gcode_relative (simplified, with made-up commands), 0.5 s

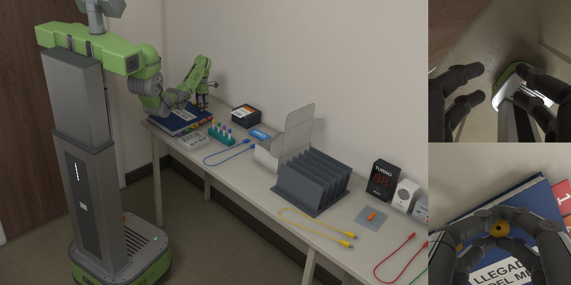R 620 -78 59, 0 0 -100, -64 -77 0, 0, tips 19 -2 145, 18 4 145, -18 1 143, -18 -6 147. L 328 446 68, 0 0 -100, 53 -85 0, 33, tips 18 25 147, 18 -25 147, -18 -25 147, -18 25 147. Base. Camera -1047 -1337 1198, 68 48 -55, 59 -81 2

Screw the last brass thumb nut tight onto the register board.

T1 G91 G1 X0.3 Y-0.6 Z-7.6 A0.0 B0.0 C0.0 S0.5
T2 G91 G1 X0.0 Y0.0 Z0.0 A0.0 B0.0 C0.0 S33.5
